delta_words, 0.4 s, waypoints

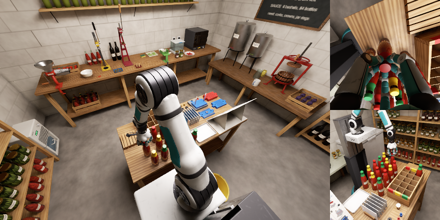R -146 800 450, 0 100 0, 70 0 71, 22, tips 0 -19 147, 18 -6 147, 11 15 147, -11 15 146, -18 -6 147. Base. Camera 1010, 0 72 70, 100 0 0

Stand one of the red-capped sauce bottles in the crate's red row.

R left 1 up 14 away 3 close 16t500526483i466511473m479471473r521472474l534511473
